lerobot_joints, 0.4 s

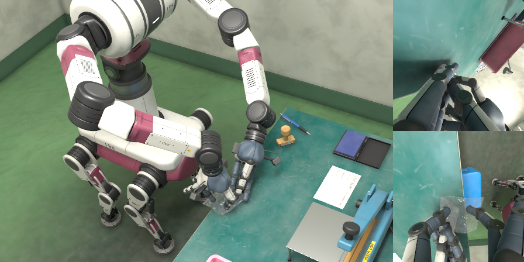R joints 116 44 48 86 -74 -56 -144, 614 -319 20, 1 5 -100, -100 5 0, 30, tips 0 -25 146, 23 103 129, 0 23 147, -23 102 129. L joints 89 -13 67 37 -19 -27 130, 659 -273 42, 13 -84 -53, 54 -39 75, 0, tips 0 -19 144, 23 -9 155, 0 -29 158, -23 -10 155. Torso joints 146. Camera 1226 -1113 1268, -46 56 -69, 83 54 -12
{"right_j1.pos": 115.9, "right_j2.pos": 43.7, "right_j3.pos": 48.2, "right_j4.pos": 85.7, "right_j5.pos": -74.1, "right_j6.pos": -56.4, "right_j7.pos": -143.8, "right_grip.pos": 24, "right_thumb_x.pos": 0.0, "right_thumb_y.pos": -25.0, "right_thumb_z.pos": 145.5, "right_index_x.pos": 23.0, "right_index_y.pos": 102.9, "right_index_z.pos": 129.0, "right_middle_x.pos": 0.0, "right_middle_y.pos": 22.8, "right_middle_z.pos": 146.8, "right_ring_x.pos": -23.0, "right_ring_y.pos": 102.3, "right_ring_z.pos": 128.9, "left_j1.pos": 89.3, "left_j2.pos": -13.3, "left_j3.pos": 66.8, "left_j4.pos": 37.4, "left_j5.pos": -18.6, "left_j6.pos": -27.3, "left_j7.pos": 130.4, "left_grip.pos": 0, "left_thumb_x.pos": 0.0, "left_thumb_y.pos": -19.4, "left_thumb_z.pos": 143.8, "left_index_x.pos": 23.0, "left_index_y.pos": -8.8, "left_index_z.pos": 155.3, "left_middle_x.pos": 0.0, "left_middle_y.pos": -28.9, "left_middle_z.pos": 157.9, "left_ring_x.pos": -23.0, "left_ring_y.pos": -9.5, "left_ring_z.pos": 155.1, "t1.pos": 145.7}

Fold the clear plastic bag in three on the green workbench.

{"right_j1.pos": 118.1, "right_j2.pos": 44.1, "right_j3.pos": 48.3, "right_j4.pos": 86.2, "right_j5.pos": -73.0, "right_j6.pos": -58.4, "right_j7.pos": -144.3, "right_grip.pos": 24, "right_thumb_x.pos": 0.0, "right_thumb_y.pos": -24.9, "right_thumb_z.pos": 145.2, "right_index_x.pos": 23.0, "right_index_y.pos": 102.9, "right_index_z.pos": 129.1, "right_middle_x.pos": 0.0, "right_middle_y.pos": 22.5, "right_middle_z.pos": 146.9, "right_ring_x.pos": -23.0, "right_ring_y.pos": 102.3, "right_ring_z.pos": 128.8, "left_j1.pos": 89.1, "left_j2.pos": -13.5, "left_j3.pos": 66.7, "left_j4.pos": 37.0, "left_j5.pos": -18.7, "left_j6.pos": -27.4, "left_j7.pos": 130.1, "left_grip.pos": 0, "left_thumb_x.pos": 0.0, "left_thumb_y.pos": -34.2, "left_thumb_z.pos": 133.9, "left_index_x.pos": 23.0, "left_index_y.pos": -9.0, "left_index_z.pos": 155.4, "left_middle_x.pos": 0.0, "left_middle_y.pos": 15.5, "left_middle_z.pos": 145.9, "left_ring_x.pos": -23.0, "left_ring_y.pos": -9.6, "left_ring_z.pos": 155.1, "t1.pos": 145.6}
